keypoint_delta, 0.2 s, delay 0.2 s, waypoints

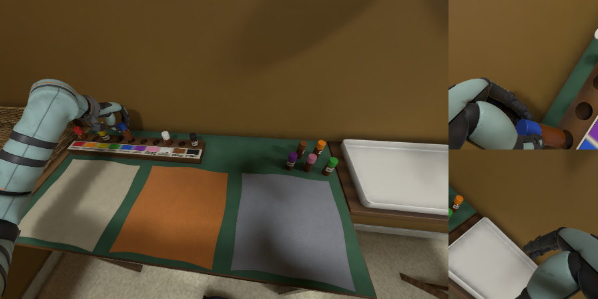R 419 211 129, 0 100 0, 19 0 98, 81, tips 13 -10 103, 18 89 104, 3 90 105. L -348 374 436, -11 99 11, -31 7 -95, 14, tips 13 -25 104, 18 -52 105, 3 -52 105. Base. Head 12 34. Camera 469, -4 76 65, 100 5 0

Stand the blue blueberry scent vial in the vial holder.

R501500500499500500499500500 L500507499505498514497500488t500485495i500508497m500508497 B500500500 E498499
